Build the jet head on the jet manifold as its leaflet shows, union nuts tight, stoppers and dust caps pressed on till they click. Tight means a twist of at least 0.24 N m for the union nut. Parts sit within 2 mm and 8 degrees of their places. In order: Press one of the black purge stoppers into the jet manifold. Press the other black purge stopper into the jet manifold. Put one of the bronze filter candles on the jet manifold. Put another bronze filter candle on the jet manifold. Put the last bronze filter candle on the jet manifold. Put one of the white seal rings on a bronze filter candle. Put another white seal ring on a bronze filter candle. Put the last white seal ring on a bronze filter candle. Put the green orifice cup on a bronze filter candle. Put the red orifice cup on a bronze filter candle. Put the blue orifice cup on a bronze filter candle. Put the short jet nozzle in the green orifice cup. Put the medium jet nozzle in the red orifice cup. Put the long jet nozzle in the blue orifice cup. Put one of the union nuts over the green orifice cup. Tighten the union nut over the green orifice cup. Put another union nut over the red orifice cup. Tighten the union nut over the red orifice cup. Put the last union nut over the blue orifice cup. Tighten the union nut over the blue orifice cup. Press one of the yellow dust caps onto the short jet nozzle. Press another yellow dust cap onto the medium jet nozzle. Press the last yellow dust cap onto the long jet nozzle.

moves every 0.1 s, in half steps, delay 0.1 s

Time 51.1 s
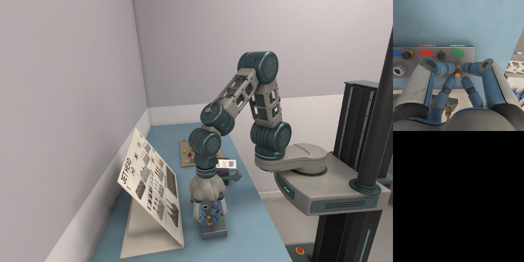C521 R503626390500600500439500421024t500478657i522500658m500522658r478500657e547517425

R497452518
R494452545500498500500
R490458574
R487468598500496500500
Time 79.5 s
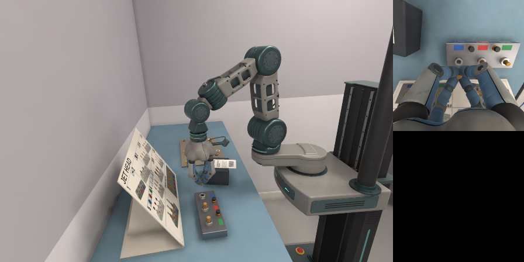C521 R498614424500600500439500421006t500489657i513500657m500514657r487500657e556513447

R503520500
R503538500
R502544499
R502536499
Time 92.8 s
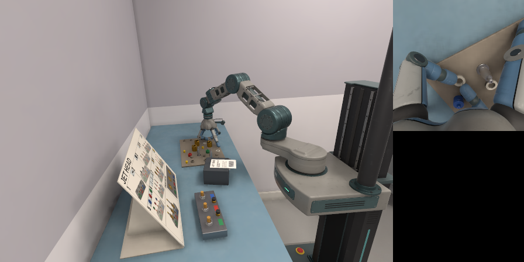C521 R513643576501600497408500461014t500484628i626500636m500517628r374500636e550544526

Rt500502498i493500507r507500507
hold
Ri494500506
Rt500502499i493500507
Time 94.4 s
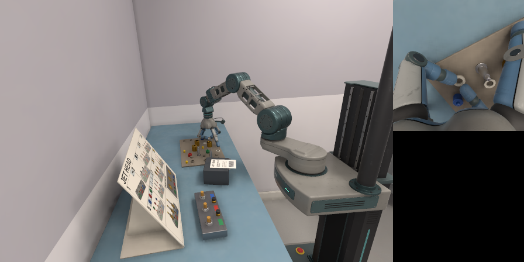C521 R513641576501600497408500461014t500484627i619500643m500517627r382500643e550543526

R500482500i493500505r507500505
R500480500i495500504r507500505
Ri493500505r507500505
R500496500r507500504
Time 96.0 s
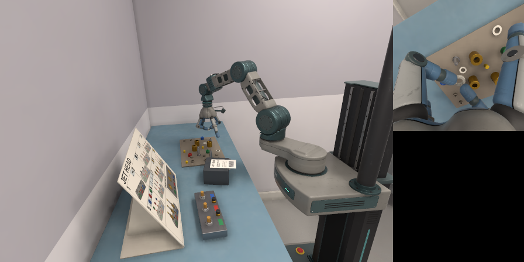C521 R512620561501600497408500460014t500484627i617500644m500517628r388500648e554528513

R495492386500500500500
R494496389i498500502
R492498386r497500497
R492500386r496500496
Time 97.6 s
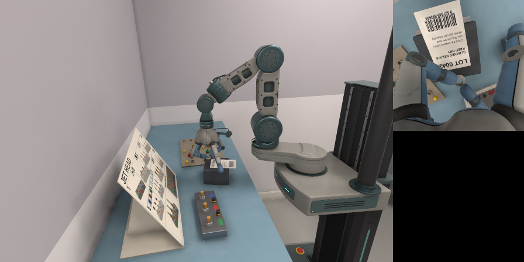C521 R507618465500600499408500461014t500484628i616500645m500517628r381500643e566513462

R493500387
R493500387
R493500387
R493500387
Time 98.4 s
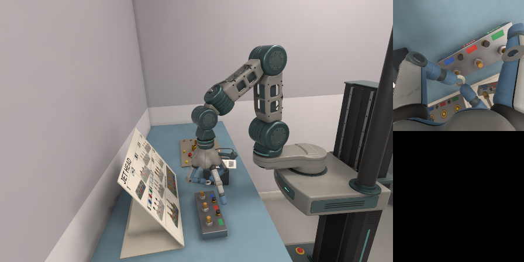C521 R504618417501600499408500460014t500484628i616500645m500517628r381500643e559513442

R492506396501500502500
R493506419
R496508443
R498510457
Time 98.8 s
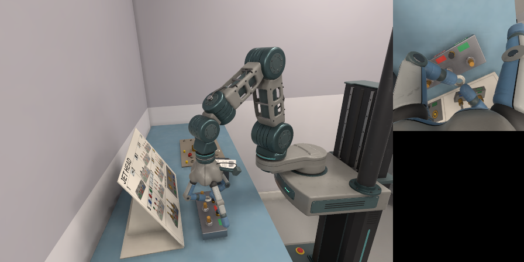C521 R503620397500600501408501460014t500484628i616500645m500517628r381500643e554514430

R497510463
R499508474
R499506490
R500502497
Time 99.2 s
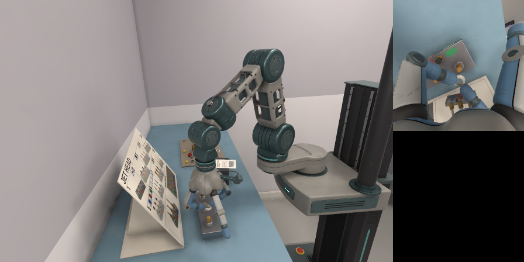C521 R502622390500600500408500460014t500484628i616500645m500517628r381500643e551516424

hold
hold
R500500500
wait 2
R501516502
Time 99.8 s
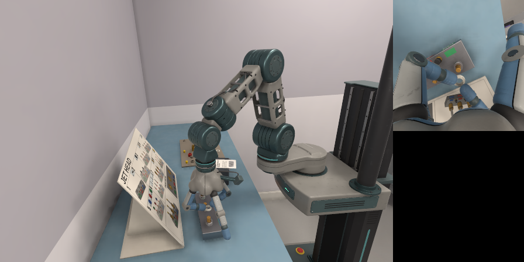C521 R502622390500600500408500460014t500484628i616500645m500517628r381500643e551516424

R501530502
R500532500
R500526500
R501520502
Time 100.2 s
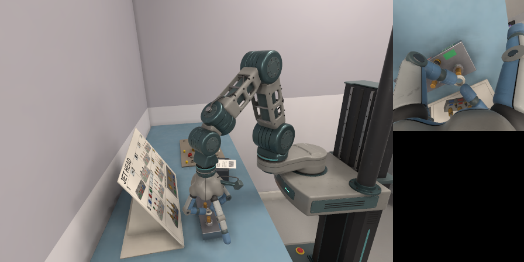C521 R502627390500600500408500460014t500484628i616500645m500517628r381500643e548517422

R501514502
hold
R500502500
hold
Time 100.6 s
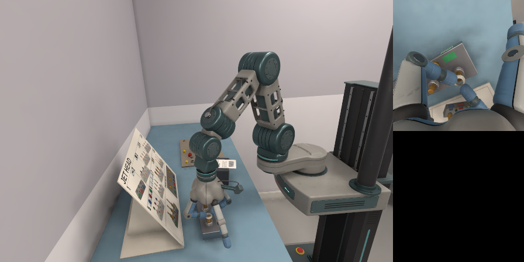C521 R503630390500600500408500460014t500484628i616500645m500517628r381500643e547517421

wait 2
R500502500
hold
R500504500
R500506500
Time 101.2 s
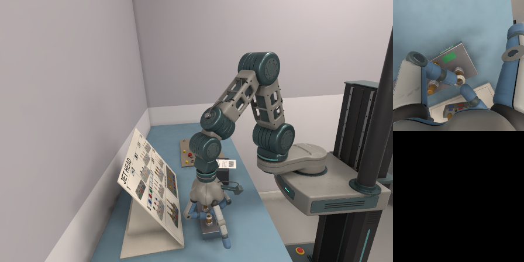C521 R502630390500600500408500460014t500484628i616500645m500517628r381500643e547517421

R500508500
R500506500
R500504500
hold
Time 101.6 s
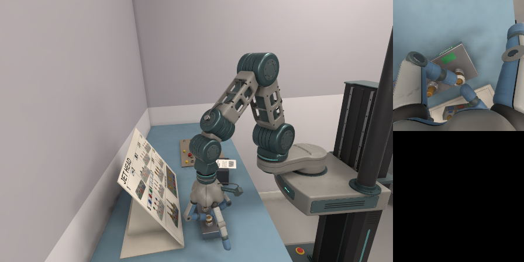C521 R502632390500600500408500460014t500484628i616500645m500517628r381500643e546518421

hold
hold
R500502500
R500506500
R500510500
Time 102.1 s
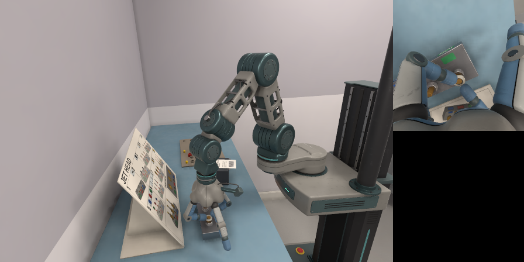C521 R502632390500600500408500460014t500484628i616500645m500517627r381500643e546518420

R501510502
R501510502
R500508500
hold
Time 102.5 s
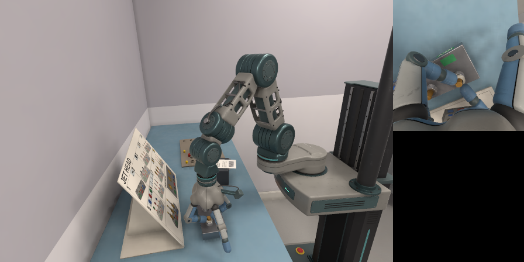C521 R503634390500600500408500460014t500484628i616500645m500517627r381500643e545518420

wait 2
Rm500499500
Rt500499500m500501500
Rt500496500m500504500
Rt500494500m500506500
Rt500491500i504500497m500508500r498500498
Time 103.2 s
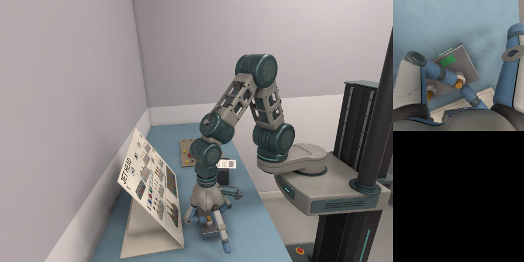C521 R503635390500600500408500460018t500482628i616500645m500519627r381500643e544519419

Ri506500495r496500497
Ri507500495m500504500r496500496
Ri505500496
Ri503500497r498500498
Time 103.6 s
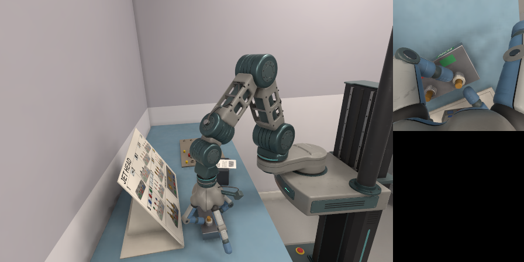C521 R503635390500600500408500460032t500474628i622500640m500525627r378500640e544519419

hold
Rr499500499
Rr499500499
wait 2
R500488500
R501474502
R501460507500498500500
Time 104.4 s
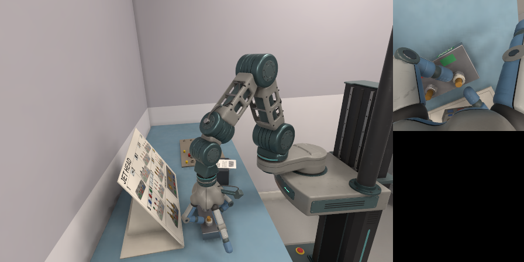C521 R503633390500600500408500460033t500474628i624500639m500526628r376500638e545518420

R504452520
R506452550500496500500
R511460580500492500500
R513472602500490500500
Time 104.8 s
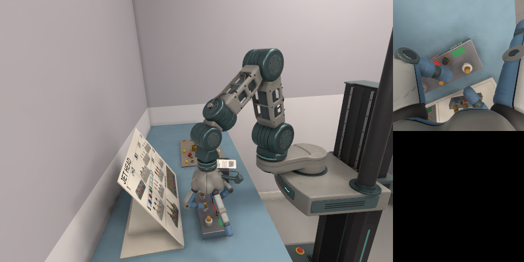C521 R504624397499600500409499458033t500474628i624500639m500526628r376500638e551515427

R516482610502490499500
R518488613502490499500
R518494613502490499500
R517498615502492499500
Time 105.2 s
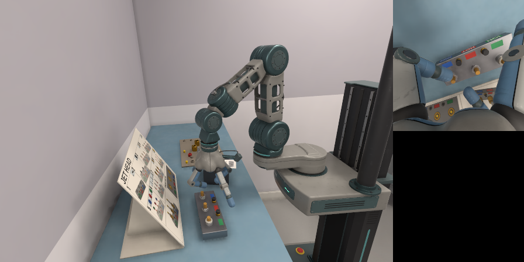C521 R507620420499600500413499451033t500474628i624500639m500526628r376500638e560513442

R515500613502492499500
R517500615502490499500
R517500615502490499500
R517500615500490500500
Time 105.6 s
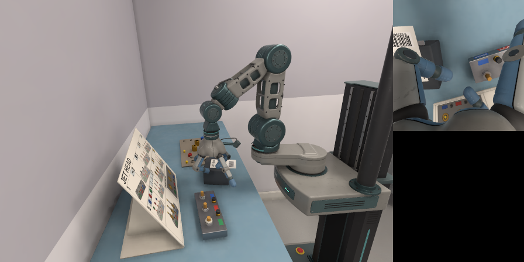C521 R510620445500600500417500445033t500474628i624500639m500526628r376500638e568513454

R515500613500490500500
R517500615502490499500
R515500613502492499500
R515500613501492502500
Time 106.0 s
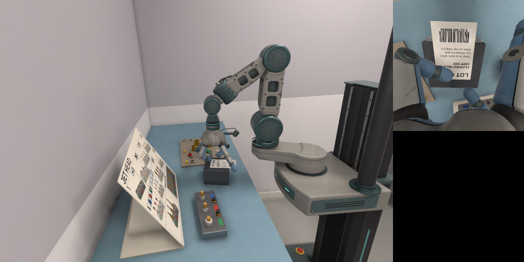C521 R514620469500600499421500438033t500474628i624500639m500526628r376500638e572513463

R517500615501490502500
R518500613502490499500
R515500613502490499500
R515500613503490500500
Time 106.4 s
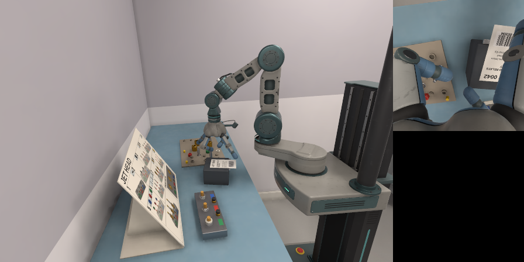C521 R517620493500600499426500433033t500474628i624500639m500526628r376500638e572513472

R517502615501492502500
R517504612501492502500
R516506608501492502500
R514508593503492500500
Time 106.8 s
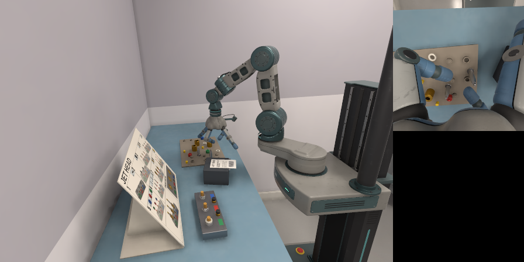C521 R520621518500600499431499428033t500474628i624500639m500526628r376500638e570514484

R511510577503494500500
R507512552502496499500
R505512530500498500500
R502508514
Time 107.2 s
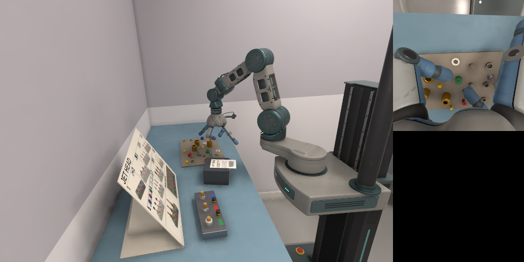C521 R523623532501600499434500425033t500474628i624500639m500526628r376500638e567516493

hold
hold
hold
R500516500504504502500
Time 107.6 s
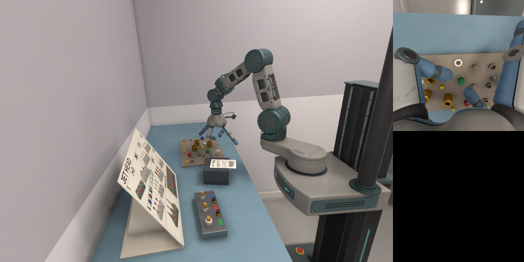C521 R523624533500600499434500425033t500474628i624500639m500526628r376500638e567516495

R500534500505506503500
R502550499503506503500
R500556500503506503500
R500552500501504502500
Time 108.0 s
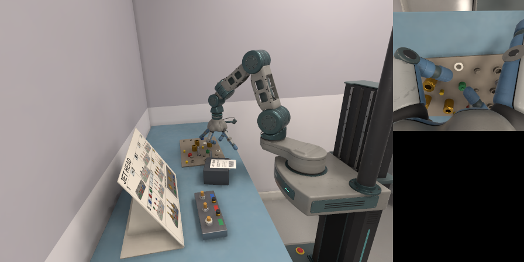C521 R523632533498600502431500427033t500474628i624500638m500526628r376500638e564517496

R500544500
R502532499
R502522499
R500514500501498502500
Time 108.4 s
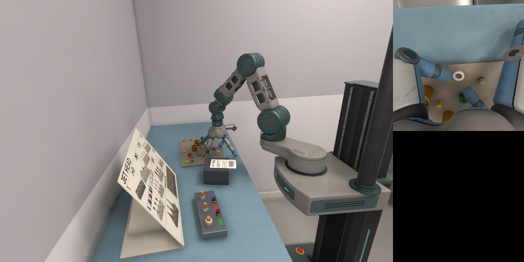C521 R523640533498600502430500428033t500474628i624500638m500526628r376500638e560520501

R500510500500496500500
R500510500500496500500
R500510500500496500500
R500510500500494500500r499500499
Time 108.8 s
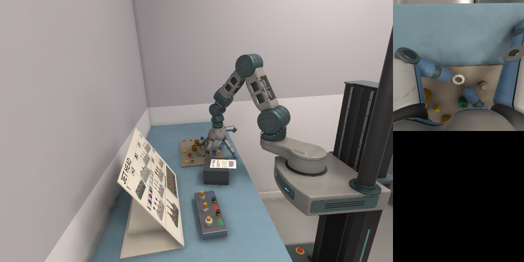C521 R523643533498600502432500426033t500474628i624500638m500526628r376500638e558521502

R500510500r499500499
R500508500500496500500
Ri499500501
R500506500
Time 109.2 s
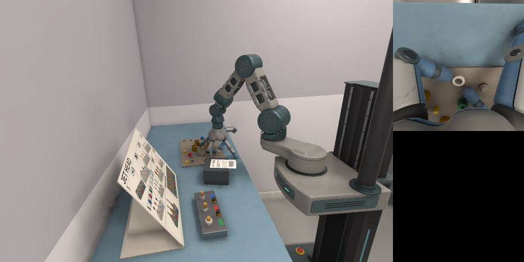C521 R523643533498600502434500425033t500474628i626500636m500526628r373500636e558521503

hold
Ri498500502r502500502
Rt500505500m500495500r503500503
hold
Rt500505500m500495500
Rt500505500m500495500r502500502
Rt500505500m500495500
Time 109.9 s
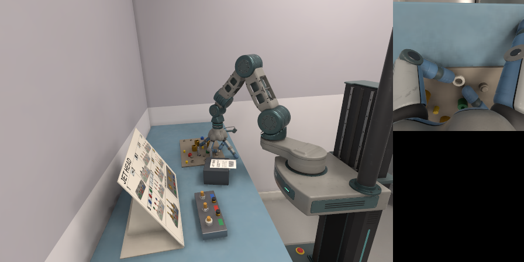C521 R523643533498600502434500425024t500479628i626500636m500522627r374500636e558522503

Rt500505500m500495500
Rt500505500m500495500
Rt500500499m500499500
Rt500501498i497500503m500498498r503500503
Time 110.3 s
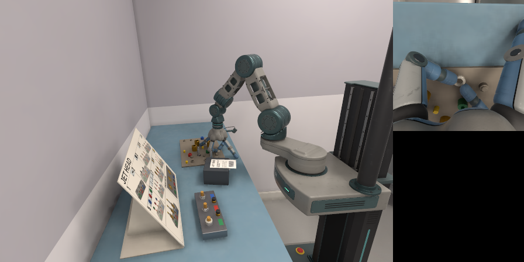C521 R523643533498600502434500425014t500484628i626500636m500517628r374500636e558521503

Ri493500506m500497497r507500506
Ri493500507r507500507
Rt500502499
Ri494500506r506500506
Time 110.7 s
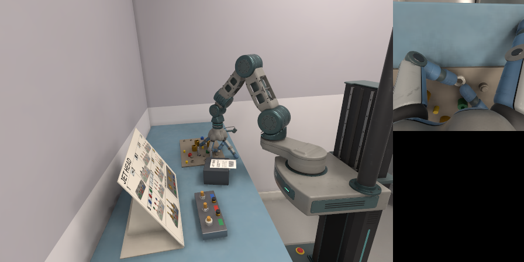C521 R523643533498600502434500425014t500484627i626500637m500516627r374500636e558521503

Ri493500507r507500507
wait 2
R499506498
R499504498
R500502500
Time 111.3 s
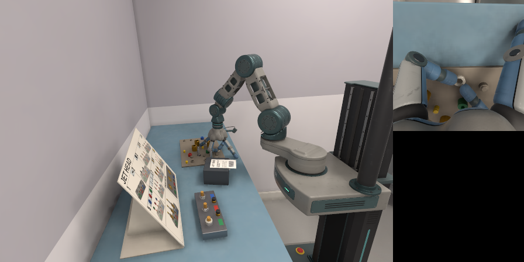C521 R523643533498600502434500425014t500484627i625500637m500516627r375500637e558521503

R500500500i493500507r507500507
R500500500
R500498497i492500506r508500506
R500498497
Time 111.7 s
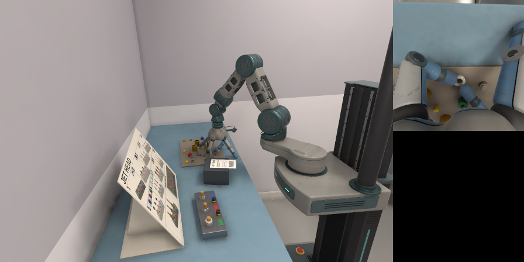C521 R523642534498600502434500425014t500484627i622500640m500516627r378500640e558521502

R500498500i493500506r507500506
R500492500i493500505r507500505
R500486500
R500482500i493500505r507500505
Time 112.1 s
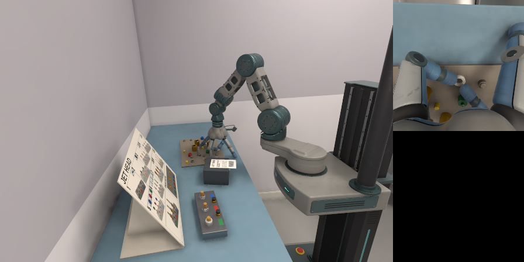C521 R523641533498600502434500424014t500484627i616500645m500516627r384500645e559521501

R500480500i493500505r507500505
Ri493500505r507500505
R500496500i493500504r507500505
hold
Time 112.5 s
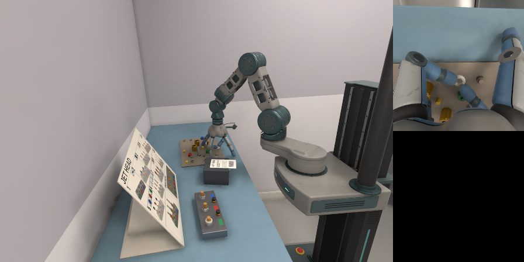C521 R523638533498600502434500424014t500484627i608500651m500516627r392500650e561519500

hold
Ri497500501r501500500
R500490500i499500501m500498499r499500499
R500472500i501500499r498500498
R500454497t500501499i504500498
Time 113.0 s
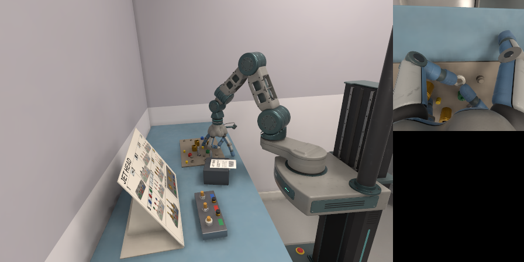C521 R523637533498600502434500424014t500484627i603500653m500517627r395500652e561519499

R499444496i506500497m500499499r497500498
R496446480500502500500i506500496r496500497
R491454450499506498500i506500496r495500497
R485466421499508498500t500501500r495500497
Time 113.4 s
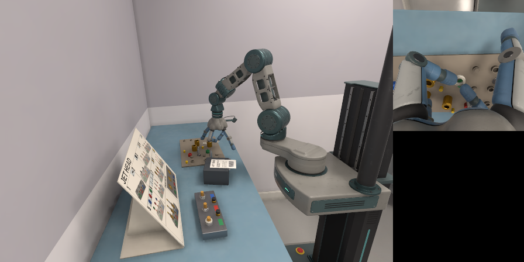C521 R522626532497600502434500425013t500484627i608500650m500517627r392500650e567516493

R481476401499510498500i504500497r496500498e520488446
R480484391499510498500i503500498r497500498
R480490388497510500500i503500498
R477496388497510500500r498500499
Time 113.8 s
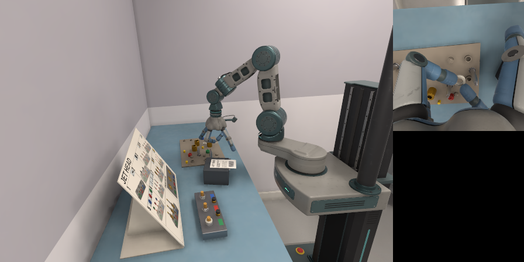C521 R519620512498600502429500430013t500484627i613500647m500517627r387500647e571513482

R477498388499512498500
R479500386499512498500
R479500386497510500500r498500498
R480500388497510500500r496500497
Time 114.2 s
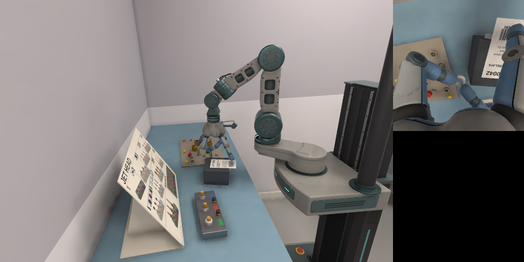C521 R514620488499600502423500436013t500484628i615500646m500517627r385500646e572513471

R480500388497510500500
R479500386499510498500
R479500386499510498500
R477500388497512500500
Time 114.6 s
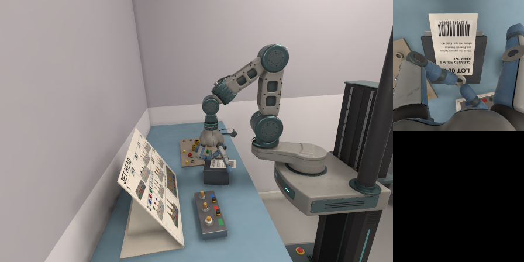C521 R510620464499600502418500443013t500484628i615500646m500517627r381500643e570513462

R477500388497512500500
R477500388497510500500
R479502386497510500500
R480502388498510501500
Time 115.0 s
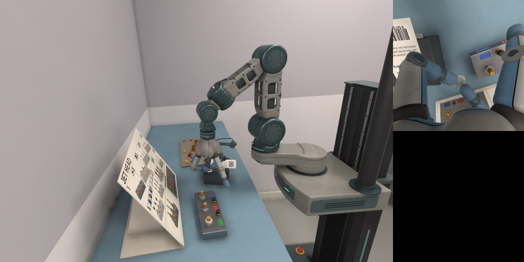C521 R506620440500600501413500450013t500484628i615500646m500517627r381500643e563513452

R480504391500510500500
R482506405499510498500
R485508431497506500500
R491508452498504501500i501500499
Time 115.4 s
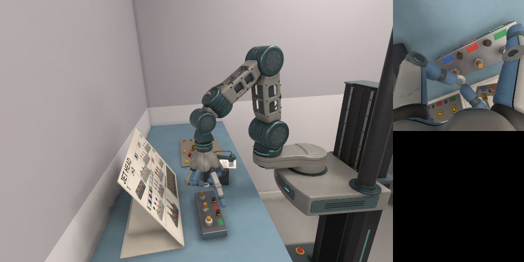C521 R502621417501600501410501457013t500484628i615500646m500517627r381500643e555514440

R492510460498504501500m500498499
R493510467
R497508481
R500504494
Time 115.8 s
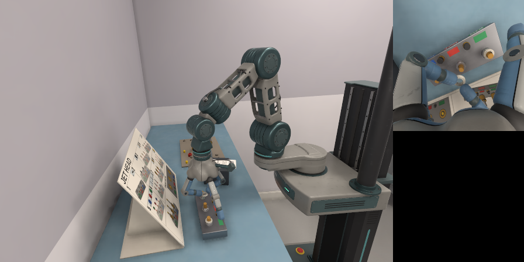C521 R500623408500600500409500459013t500484628i616500645m500517628r381500643e551515434

R500502497
hold
hold
hold
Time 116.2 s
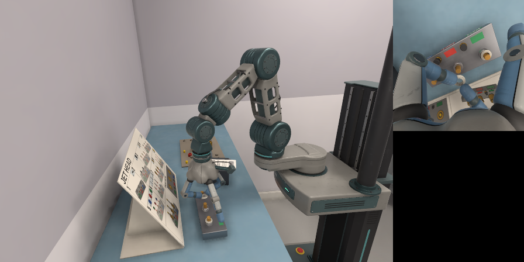C521 R500623407500600500409500459013t500484628i616500645m500517628r381500643e551515433

hold
R500500500500502500500
R501500502
hold
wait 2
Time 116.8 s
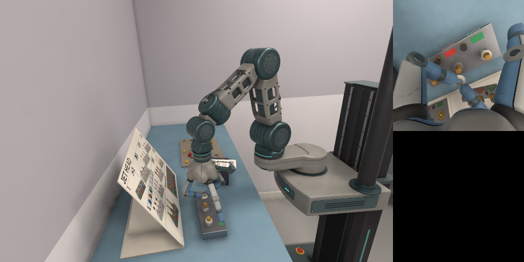C521 R500623407500600500408500460013t500484628i616500645m500517628r381500643e551515434

R500514500
R503526500
R503526500
R500520500
